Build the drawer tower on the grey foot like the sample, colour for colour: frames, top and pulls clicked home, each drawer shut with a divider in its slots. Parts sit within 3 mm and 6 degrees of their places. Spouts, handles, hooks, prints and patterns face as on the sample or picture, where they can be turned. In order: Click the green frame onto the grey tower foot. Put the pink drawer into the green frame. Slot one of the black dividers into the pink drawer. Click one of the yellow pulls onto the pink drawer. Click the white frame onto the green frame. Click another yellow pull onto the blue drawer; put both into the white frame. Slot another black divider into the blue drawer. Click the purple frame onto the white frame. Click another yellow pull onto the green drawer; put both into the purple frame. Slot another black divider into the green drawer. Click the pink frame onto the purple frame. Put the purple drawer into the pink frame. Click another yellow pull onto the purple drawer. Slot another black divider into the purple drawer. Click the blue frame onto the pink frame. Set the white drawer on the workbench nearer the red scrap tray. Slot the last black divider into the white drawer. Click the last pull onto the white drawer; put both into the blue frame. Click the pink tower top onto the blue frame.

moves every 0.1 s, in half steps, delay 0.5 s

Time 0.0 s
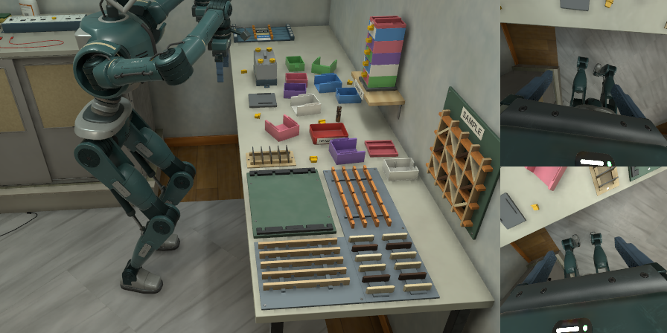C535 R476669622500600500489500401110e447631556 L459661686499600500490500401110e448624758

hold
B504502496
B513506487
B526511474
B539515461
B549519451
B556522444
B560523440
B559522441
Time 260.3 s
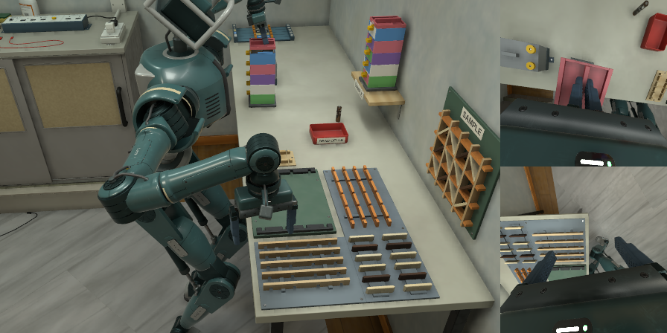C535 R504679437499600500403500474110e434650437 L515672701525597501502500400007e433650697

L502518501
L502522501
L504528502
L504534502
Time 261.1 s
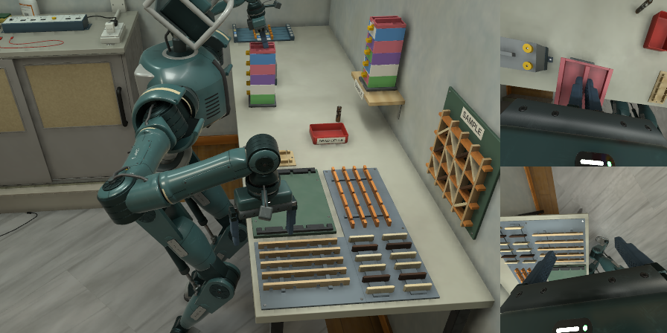C535 R503679436500600500403500474110e434650437 L515676700525597501502501400007e432650696

L502518501
L500506500
L500500500
L500496500
hold
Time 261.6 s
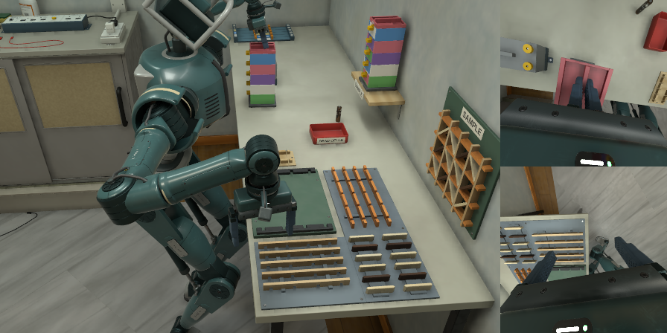C535 R503679436500600501403500474110e434650437 L515676701526597502502501400007e432650696

hold
hold
L498500499
L498502499
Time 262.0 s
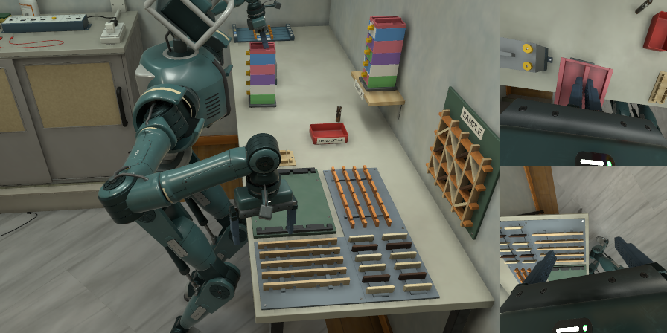C535 R504679437499600500403500474110e434650437 L515676701525597501502500400007e432650696

L498504499
L498504499501500503512
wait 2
L500502500499500502500
hold
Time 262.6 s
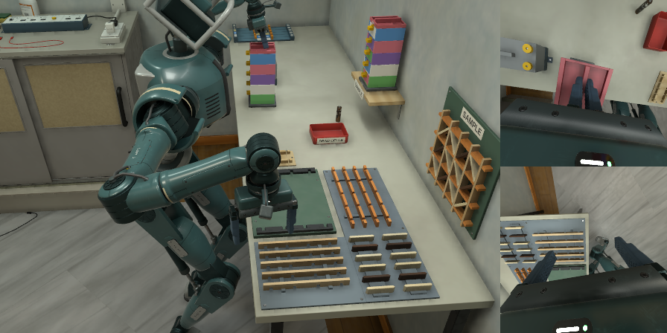C535 R504679437500600500403500474110e434650437 L515676701525597501502500400007e431650696

hold
L500484500
L495464504
L474444520499500506500e501470498
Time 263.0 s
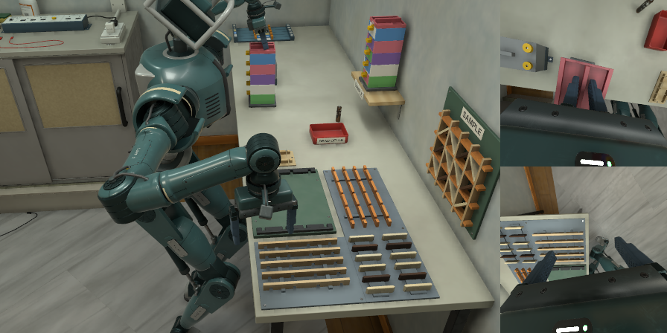C535 R504679437499600500403500474110e434650437 L515677701525597501502501400018e432650696

L447438540498500512500e484446487
L420456562500500518500e467444476
L402484575500500521540
L395504580500500522540
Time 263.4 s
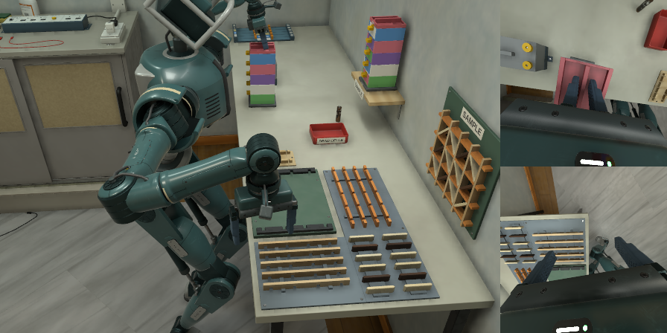C535 R504679437499600500403500474110e434650437 L515675701524597501502501400019e432650696

L402512575500500522539
L425512557500500518500
L451508537501500512500
L476508519
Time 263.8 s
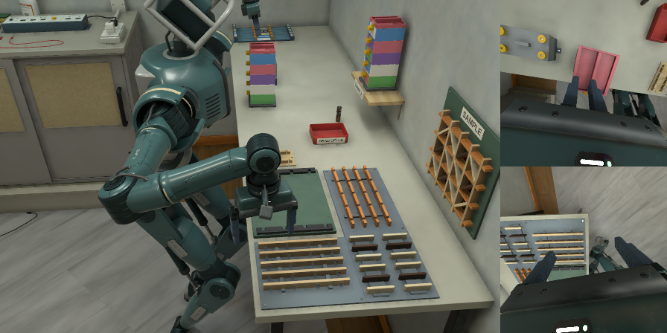C535 R504679437499600500403500474110e434650437 L505664708517599500502500400019e429641694

L495508506
hold
hold
L500500500
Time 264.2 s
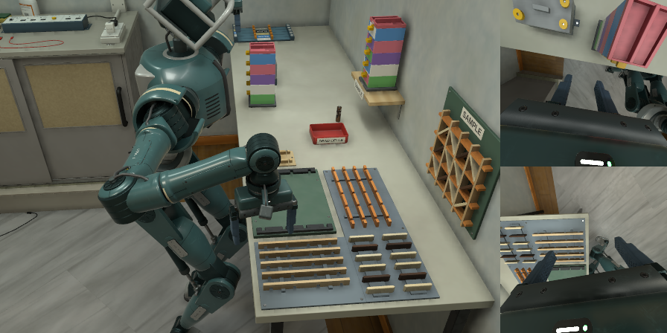C535 R504679437500600500403500474110e434650437 L486665723502600499502499400047e423638690

hold
hold
hold
hold
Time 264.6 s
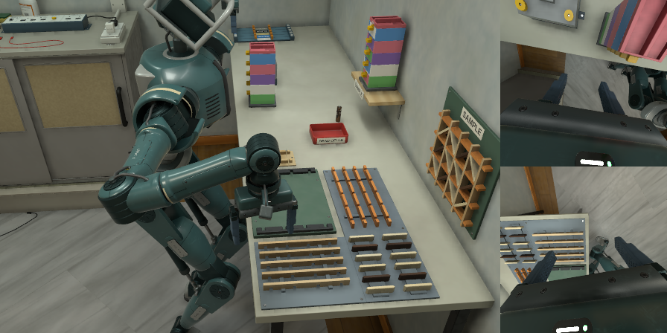C535 R504679437499600500403500474110e434650437 L483667725500600500502500400059e422638690

hold
hold
hold
hold
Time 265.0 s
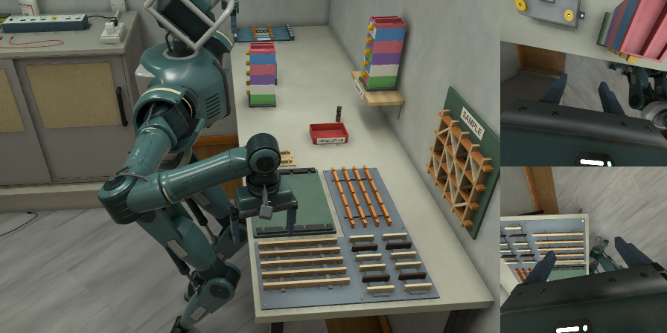C535 R504679437499600500403500474110e434650437 L483667725500600500502500400059e422638690

hold
hold
hold
hold
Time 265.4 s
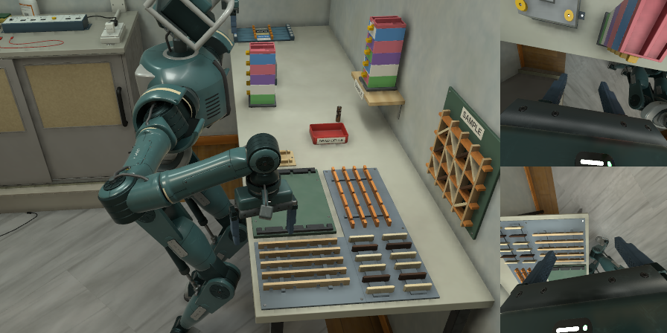C535 R504679437499600500403500474110e434650437 L483667725500600500502500400059e422638690

done
